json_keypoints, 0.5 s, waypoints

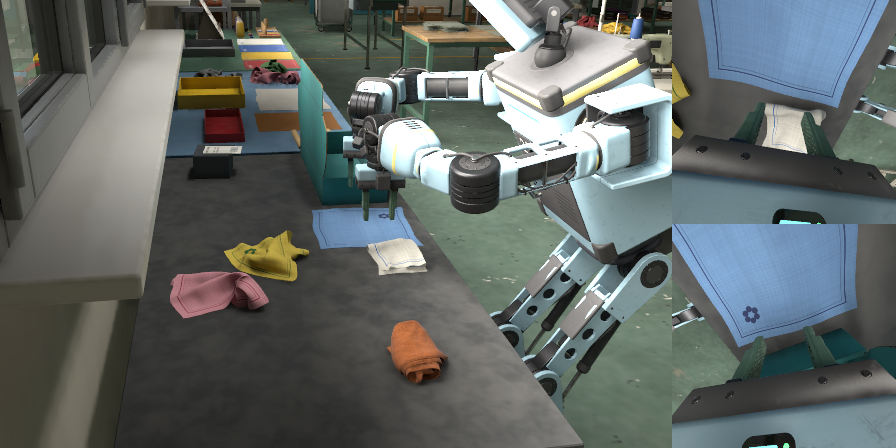R 499 -209 88, 1 0 -100, 98 -18 0, 53. L 508 13 87, 0 1 -100, -100 5 0, 51. Base. Camera 882 1481 710, -17 -90 -40, -98 17 2
{"right": {"points": [497.9, -209.6, 207.9, 462.6, -202.6, 87.8, 534.6, -216.0, 88.1]}, "left": {"points": [508.1, 12.2, 206.8, 472.3, 14.8, 86.9, 543.4, 11.5, 86.7]}, "base": [0.0, 0.0, 0.000]}

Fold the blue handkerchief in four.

{"right": {"points": [509.2, -227.4, 163.3, 474.1, -225.8, 42.9, 547.2, -229.7, 43.8]}, "left": {"points": [519.1, -9.2, 163.9, 483.3, -7.5, 44.0, 554.4, -11.3, 43.8]}, "base": [0.1, 0.2, 0.000]}
